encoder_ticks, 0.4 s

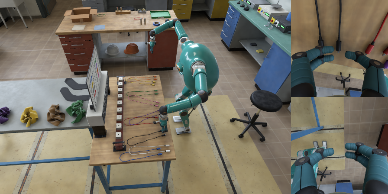R joints 85 111 -72 115 102 -74 116, 396 -446 123, 1 0 -100, 0 -100 0, 24, tips 0 -21 129, 12 20 130, -12 20 130. L joints 22 95 -15 81 96 -76 99, 404 607 29, -1 -1 -100, 22 -97 1, 24, tips 0 21 129, 12 -20 130, -12 -20 130. Torso joints 417. Base. Camera 592 1505 1300, -4 -71 -70, -100 7 -1
3015,3307,1233,3361,3208,1202,3369,24,0,-21,129,12,20,130,-12,20,130,2304,3124,1878,2965,3144,1186,3172,24,0,21,129,12,-20,130,-12,-20,130,417,0,0,2048

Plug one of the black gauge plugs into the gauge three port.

3016,3306,1234,3360,3208,1201,3370,23,0,-21,129,12,20,130,-12,20,130,2352,3059,1841,2932,3084,1191,3165,24,0,21,129,12,-20,130,-12,-20,130,417,0,0,2048
